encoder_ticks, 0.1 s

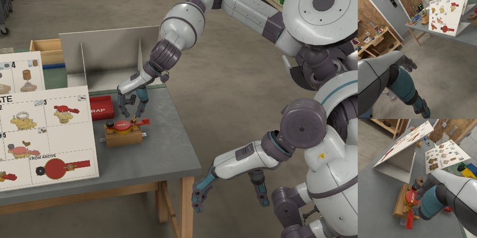R joints 150 44 -115 117 63 -65 81, 757 -112 108, 3 -1 -100, 100 2 3, 7, tips 21 38 153, 24 77 154, 9 54 86. L joints 24 72 56 131 85 -102 26, 479 496 265, 0 0 -100, -100 0 0, 119, tips 21 14 152, 30 -130 154, 6 -130 154. Torso joints 286. Base. Camera 606 1170 925, -1 -83 -55, -100 1 0
3754,2544,740,3377,2760,1312,2967,7,21,38,153,24,77,154,9,54,86,2321,2870,2685,3537,3014,891,2346,119,21,14,152,30,-130,154,6,-130,154,286,0,0,2048

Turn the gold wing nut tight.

3765,2588,721,3356,2849,1489,2680,8,21,38,153,23,79,155,9,54,89,2321,2871,2684,3536,3014,890,2346,119,21,14,152,30,-130,154,6,-130,154,286,0,0,2048
